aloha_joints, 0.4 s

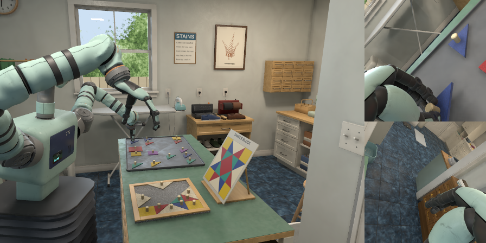R joints 143 83 -100 94 -120 108 -158, 499 -308 1287, 0 0 -100, 94 -34 0, 81, tips 13 -10 103, 18 89 104, 3 90 105. L joints 70 130 -101 114 88 -79 145, 209 661 932, 0 0 -100, 34 -94 0, 6, tips 13 -28 104, 20 -48 105, 6 -47 105. Torso joints 233. Base. Camera 658 -953 1447, -7 97 -23, 100 8 1
[1.225, 2.264, -1.767, 1.996, 1.544, -1.386, 2.527, 0.08, 0.013, -0.028, 0.104, 0.020, -0.048, 0.105, 0.006, -0.047, 0.105, 2.497, 1.444, -1.744, 1.644, -2.086, 1.891, -2.764, 1.00, 0.013, -0.010, 0.103, 0.018, 0.089, 0.104, 0.003, 0.090, 0.105, 0.233, 0.000, 0.000, 0.000]

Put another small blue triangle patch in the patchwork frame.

[1.268, 2.319, -1.710, 2.008, 1.624, -1.488, 2.489, 0.06, 0.013, -0.029, 0.104, 0.020, -0.047, 0.106, 0.006, -0.046, 0.105, 2.497, 1.443, -1.744, 1.642, -2.086, 1.891, -2.765, 1.00, 0.013, -0.010, 0.103, 0.018, 0.089, 0.104, 0.003, 0.090, 0.105, 0.232, 0.000, 0.000, 0.000]
